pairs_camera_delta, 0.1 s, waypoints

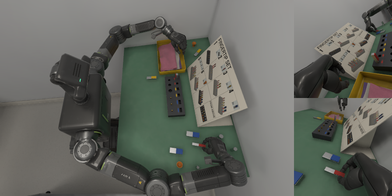R 304 254 758, -22 35 91, 23 -89 40, 2, tips 15 34 124, 16 58 125, 6 45 63, -10 41 57, -21 41 51. L 223 -297 928, 44 65 62, -58 -32 75, 11, tips 15 -28 125, 15 -65 126, 6 -43 74, -10 -40 66, -22 -39 59. Base. Camera 846, -14 -44 -89

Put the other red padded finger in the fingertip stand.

R: position x=-11 y=-19 z=-31 rotation rx=-0.1 ry=+0.1 rz=+0.1 grip=-2 thumb thumb_x=+2 thumb_y=+18 thumb_z=-7 index index_x=+3 index_y=-17 index_z=-7 middle middle_x=+0 middle_y=+1 middle_z=-1 ring ring_x=+0 ring_y=+2 ring_z=+0 little little_x=+0 little_y=+1 little_z=-1 | L: position x=-1 y=+0 z=+0 rotation rx=+0.1 ry=-0.2 rz=-0.1 grip=+1 thumb thumb_x=+0 thumb_y=+1 thumb_z=+0 index index_x=+0 index_y=-1 index_z=+0 middle middle_x=+0 middle_y=+0 middle_z=+0 ring ring_x=+0 ring_y=+0 ring_z=+0 little little_x=+0 little_y=+0 little_z=+0 | base forward=+0 left=+0 turn_left=+0.0
